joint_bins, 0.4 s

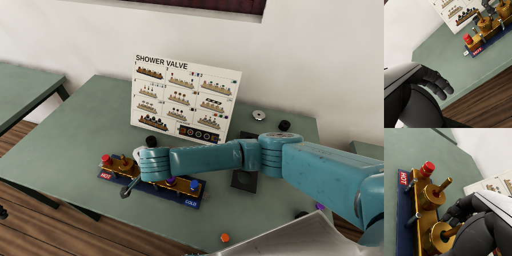R joints 49 14 -80 101 13 -81 69, 422 24 72, 1 -1 -100, 97 22 0, 61, tips 15 9 125, 24 84 125, 7 85 126. L joints 54 99 -81 125 71 -25 7, 341 390 154, 0 0 -100, -90 44 0, 56, tips 15 -11 124, 24 -82 126, 6 -83 125. Torso joints 409. Base. Head -19 50. Camera 111 -25 621, 61 -20 -77, -32 -95 0

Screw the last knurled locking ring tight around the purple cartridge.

137 128 131 137 139 118 127 161 128 128 128 128 128 128 128 128 128 128 128 128 128 128 128 128 148 128 128 128 128 128 128 128 128 128 128 128 128 128 128 128
